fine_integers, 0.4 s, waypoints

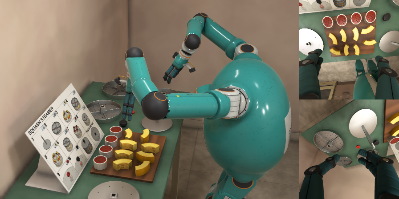R 357 -123 237, 43 -10 -90, 23 97 1, 46, tips 0 -32 146, 12 31 147, -12 31 147. L 395 252 258, 1 0 -100, -1 -100 0, 126, tips 0 75 145, 12 -74 147, -12 -74 147. Base. Camera -160 1551 1097, 31 -82 -49, -93 -36 2
35741,-12284,23733,3183,26696,-619,4578,0,-3213,14574,1151,3075,14670,-1152,3075,14670,39470,25207,25771,31410,-90,95,12610,0,7514,14544,1152,-7408,14653,-1151,-7408,14653,0,0,0

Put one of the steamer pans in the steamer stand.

38764,-13130,23965,-2858,26737,642,4601,0,-3218,14581,1151,3117,14677,-1152,3117,14677,39465,25180,25779,31414,-89,94,12610,0,7515,14544,1152,-7409,14653,-1152,-7409,14653,2,-26,0
